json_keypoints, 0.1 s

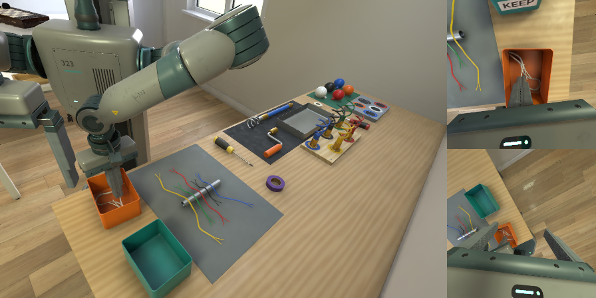R 602 39 263, 0 0 -100, 0 -100 0, 128. L 440 116 35, 0 0 -100, 61 -79 0, 0. Camera 904 290 581, -76 19 -62, 13 98 13
{"right": {"points": [601.9, 39.0, 382.6, 601.7, 112.7, 262.4, 601.7, -35.3, 262.7]}, "left": {"points": [440.6, 115.2, 154.8, 446.4, 107.8, 34.8, 434.3, 123.7, 34.8]}}

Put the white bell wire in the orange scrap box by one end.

{"right": {"points": [601.9, 39.0, 382.5, 601.8, 112.9, 262.4, 601.8, -35.1, 262.6]}, "left": {"points": [440.9, 115.1, 154.9, 446.7, 107.6, 34.8, 434.6, 123.5, 34.9]}}
